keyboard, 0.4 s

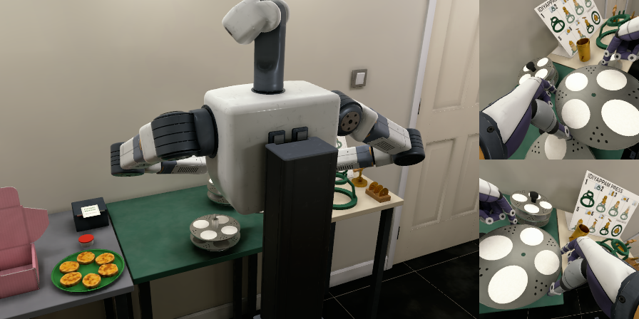R 157 802 1504, -26 96 1, -3 -1 100, 54, tips 9 -1 125, 15 92 127, 6 45 63, -10 42 56, -22 42 51. L 0 804 1510, 26 97 -1, -11 2 -99, 60, tips 10 7 124, 14 -92 125, 7 -43 70, -10 -41 62, -21 -39 57. Base. Camera 937, 0 39 92, 100 -1 0

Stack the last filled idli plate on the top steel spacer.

R> a72 r10 s30 q7 x15 L> a70 r11 s48 q7 x2 middle 0 0 1 ring 0 0 1
